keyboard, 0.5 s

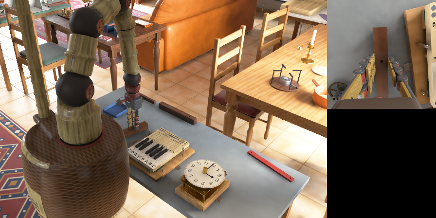R -135 1041 1448, 1 100 0, 60 -1 -80, 29. Base. Camera 1095, 1 54 84, 100 -2 0

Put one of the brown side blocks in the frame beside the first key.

> d38 r82 s26 q5 x28
